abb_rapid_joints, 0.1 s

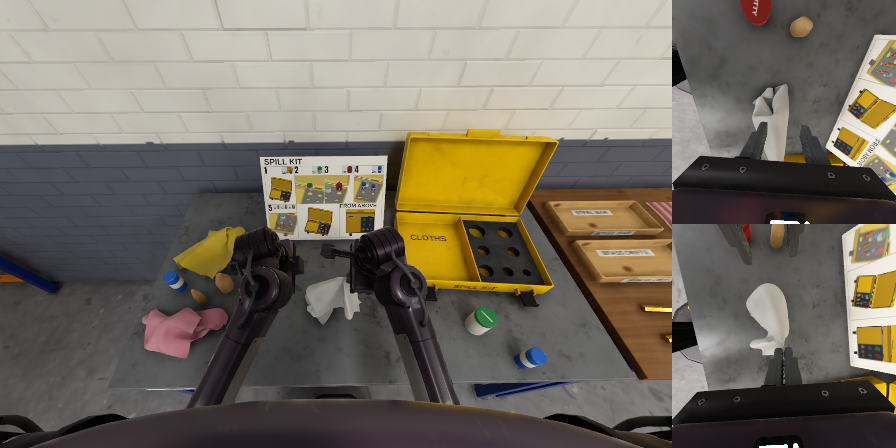R joints -7 -8 -18 115 -10 -96 -64, 427 -38 203, 20 21 -96, 98 -3 19, 2. L joints -4 2 -24 117 41 -100 -104, 425 97 204, 19 -20 -96, 98 5 19, 45. Torso joints 942. Base. Head 0 52. Camera 130 0 796, 62 0 -78, 0 -100 0
T_ROB_R: MoveAbsJ [-6.8,-7.9,-17.9,114.7,-10.0,-96.1,-63.6], vmax, fine, tool0;
T_ROB_R: g_MoveTo 2.1;
T_ROB_L: MoveAbsJ [-4.0,2.1,-24.1,117.2,41.0,-99.6,-104.0], vmax, fine, tool0;
T_ROB_L: g_MoveTo 45.3;
Set_torso [941.6];
Set_base [0.0,0.0,0.0];
Set_head [0.0,51.5];

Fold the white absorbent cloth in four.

T_ROB_R: MoveAbsJ [-6.1,-8.2,-17.7,114.5,-10.0,-96.7,-63.8], vmax, fine, tool0;
T_ROB_R: g_MoveTo 0.0;
T_ROB_L: MoveAbsJ [-4.9,2.0,-20.2,118.8,40.1,-101.2,-106.9], vmax, fine, tool0;
T_ROB_L: g_MoveTo 52.9;
Set_base [0.0,-0.1,0.0];
